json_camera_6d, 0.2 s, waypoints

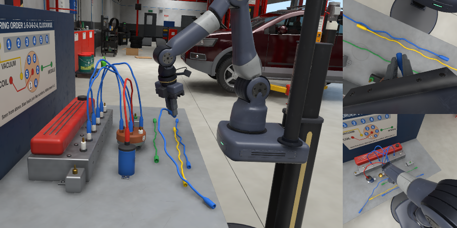R 5 -9 1225, 13 89 44, 68 24 -69, 14. Base. Camera 1293, 6 -96 -27
{"arm": {"position": [0.005, -0.009, 1.225], "rotation": [0.719, -0.391, 0.574, 0.682, 0.236, -0.692], "gripper": 0.014}, "base": [0.000, 0.000, 0.000]}

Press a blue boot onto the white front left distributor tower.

{"arm": {"position": [-0.013, -0.015, 1.208], "rotation": [0.833, -0.214, 0.510, 0.552, 0.260, -0.792], "gripper": 0.000}, "base": [0.000, 0.000, 0.000]}
